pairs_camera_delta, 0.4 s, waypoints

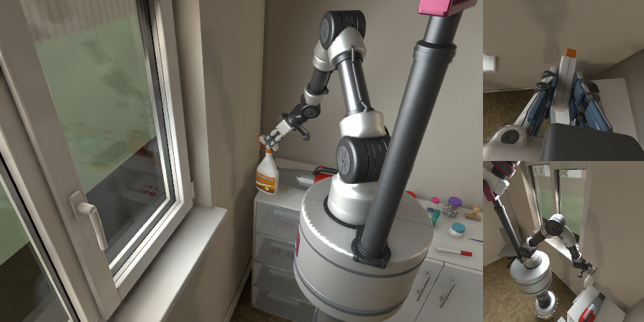R 120 -82 1372, -49 46 74, 60 -44 67, 24. Camera 1905, 0 -83 -55

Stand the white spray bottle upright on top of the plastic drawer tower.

position x=+33 y=+13 z=+66 rotation rx=+0.2 ry=+2.0 rz=+1.3 grip=-8
